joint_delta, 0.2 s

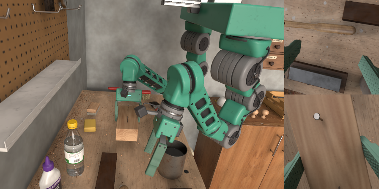R joints -34 -19 54 88 136 147 -108, 335 65 104, -1 30 -95, 100 0 0, 90. L joints 33 -47 61 124 105 165 -113, 268 411 196, 29 19 -94, -5 -98 -21, 104. Torso joints 321. Base. Camera 340 841 591, -7 -91 -42, -100 4 9

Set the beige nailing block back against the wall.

R509513501486502501492491 L499502499499500500501500 B500500500
